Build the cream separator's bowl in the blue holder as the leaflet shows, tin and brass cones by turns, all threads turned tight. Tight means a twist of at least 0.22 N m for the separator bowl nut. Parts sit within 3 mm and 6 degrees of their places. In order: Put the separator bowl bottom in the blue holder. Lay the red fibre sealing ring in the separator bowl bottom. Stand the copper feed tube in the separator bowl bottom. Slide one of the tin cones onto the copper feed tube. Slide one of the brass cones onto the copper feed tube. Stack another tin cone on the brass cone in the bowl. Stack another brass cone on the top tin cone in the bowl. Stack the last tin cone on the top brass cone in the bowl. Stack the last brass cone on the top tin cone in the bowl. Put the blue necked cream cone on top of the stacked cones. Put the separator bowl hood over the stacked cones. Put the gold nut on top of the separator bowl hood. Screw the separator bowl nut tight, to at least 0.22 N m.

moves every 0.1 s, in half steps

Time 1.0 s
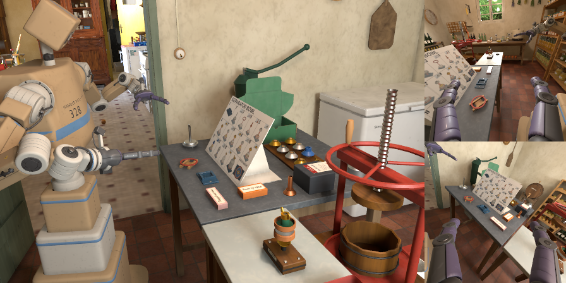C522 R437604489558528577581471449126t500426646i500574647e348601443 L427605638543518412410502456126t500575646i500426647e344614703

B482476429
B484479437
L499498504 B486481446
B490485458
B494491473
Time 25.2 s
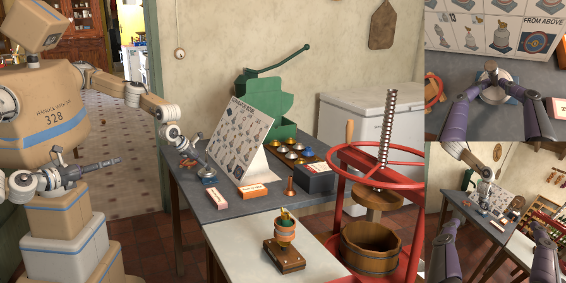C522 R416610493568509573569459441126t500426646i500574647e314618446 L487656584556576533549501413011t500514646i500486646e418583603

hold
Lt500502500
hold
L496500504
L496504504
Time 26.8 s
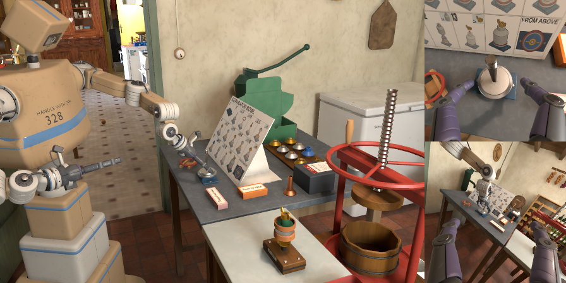C522 R416610493568509573569459441126t500426646i500574647e314618445 L484654582555577532549501413095t500560644i500448646e419582603

L469476506500506500500t500501501i500494500
L477490525500514500500t500491502
L477500548499526501500e531488593
L470502563500534503500i500501500e529476612
L461504575501536504500e522468622
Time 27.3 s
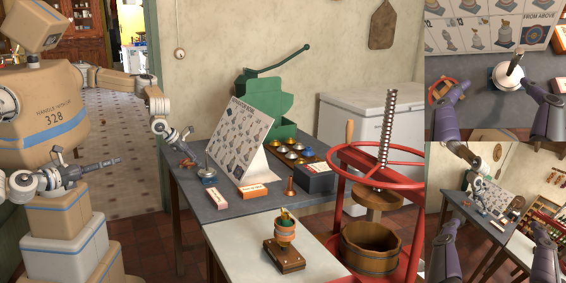C522 R416610493568509573569459441126t500426646i500574647e314618446 L478652592561577520530501405091t500554646i500446647e425579622

L463504571500536503500e511468622
L463506571499538504500e497470624
L464506572499538504500e482482633
L464504572499538504500e467488634
L466504571499538504500
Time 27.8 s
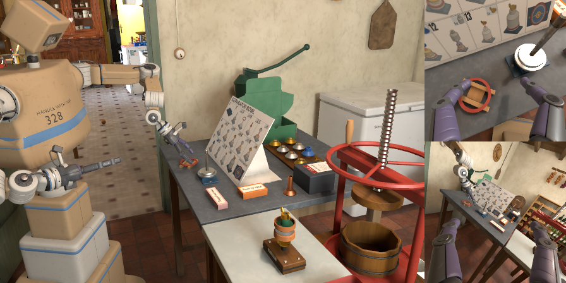C522 R416610493568509573569459441126t500426646i500574647e314618446 L469654609562579499497501400091t500554646i500447646e423573656

L467504566497538503500
L469502562499536501500
L477498548499526501500
L486498531497518500500
L493498516
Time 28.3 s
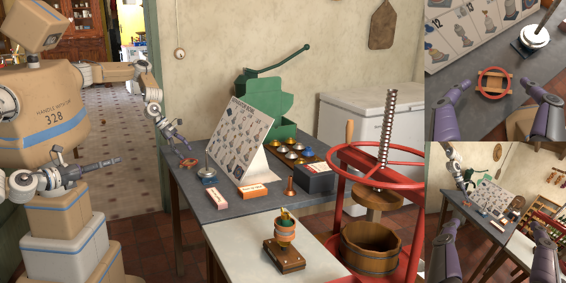C522 R416610493568509573569459441126t500426646i500574647e314618445 L463655621559579483473500404091t500554646i500447646e409572681

L497498508500504500500
L499498504500502500500
hold
L497498500
hold
hold
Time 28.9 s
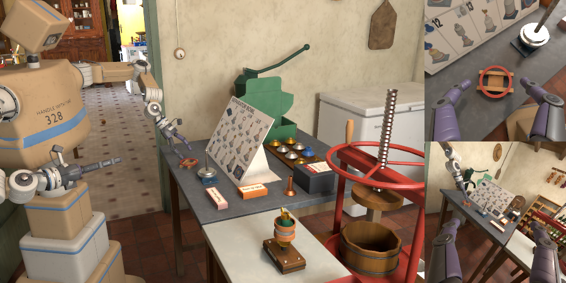C522 R416610493568509573569459441126t500426646i500574647e314618445 L463655622558579482472499404091t500554646i500447646e408573683

hold
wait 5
L501508499
L504520499
L507534499
L508538497
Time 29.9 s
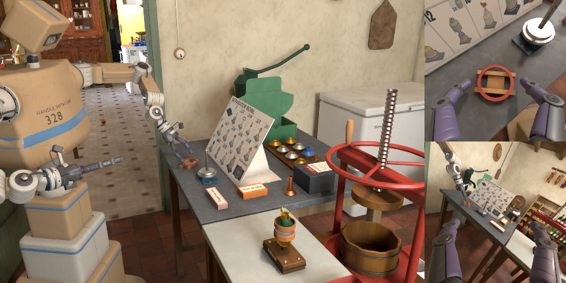C522 R416610493568509573569459441126t500426646i500574647e314618445 L464661621558579483472499404091t500554646i500447646e409575681

L507534496
L504526499
L500512500501500499500
hold
hold
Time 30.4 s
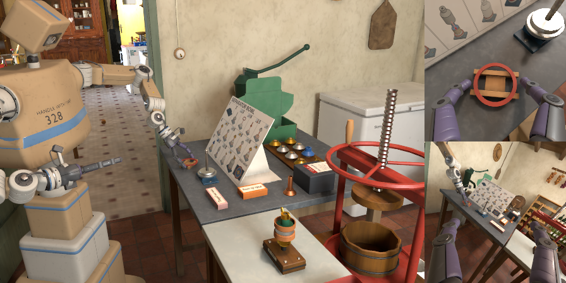C522 R416610493568509573569459441126t500426646i500574647e314618445 L465666621559579483472500404091t500554646i500447646e410579679

Lt500495500i500506500
Lt500489500i500512500
hold
Lt500492500i500505500
Lt500504500i500503500
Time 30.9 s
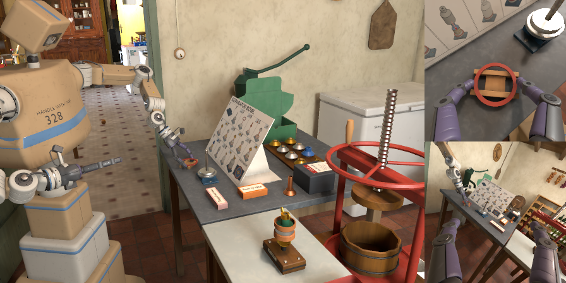C522 R416610493568509573569459441126t500426646i500574647e314618445 L465665621559579483472500404076t500546646i500454646e410579679

Lt500500501i500510500
Lt500496500i500516499
Lt500491500
L500496500t500486499i500515498
L499484499
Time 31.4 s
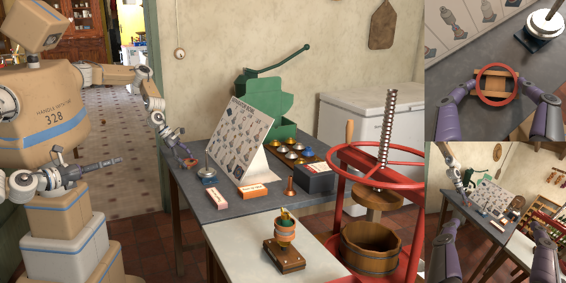C522 R416610493568509573569459441126t500426646i500574647e314618445 L466665621559579483472500404074t500548646i500458647e410578679

L501470496i500515498
L510450482i500516498
L521434465500502500500t500489499
L529424452e536456459
L534418444500504500500e537450449
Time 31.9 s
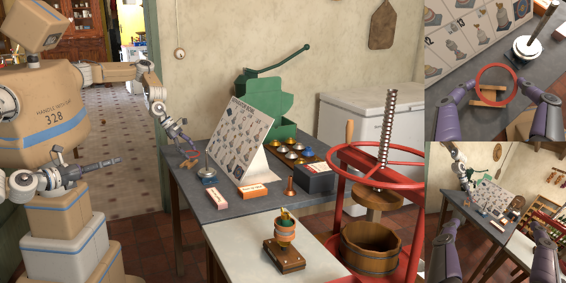C522 R416610493568509573569459441126t500426646i500574647e314618445 L470650613559579482471500404073t500547646i500457647e414572675

L537414441
L536416439
L537426438500502500500
L540442435500504500500
L538466437500504500500
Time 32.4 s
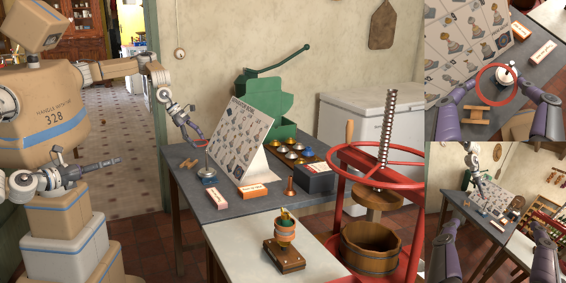C522 R416610493568509573569459441126t500426646i500574647e314618446 L481633596558579480468500405073t500547646i500457647e422561661

L534490444
L524504459500502500500
L513506479
L504504493
L500504497
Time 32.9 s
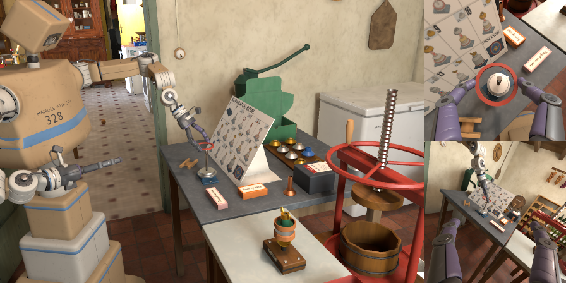C522 R416610493568509573569459441126t500426646i500574647e314618446 L486634588557579480467500406073t500547646i500457647e425561650

hold
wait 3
L499496504
hold
hold
hold
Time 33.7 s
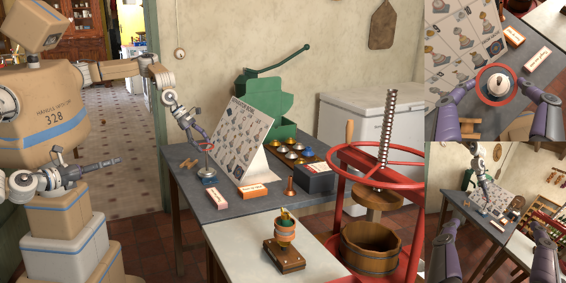C522 R416610493568509573569459441126t500426646i500574647e314618446 L486634588557579480467500406073t500547646i500457647e425561650

L500510500
L504528496
L506554492
L506574492
L504580496
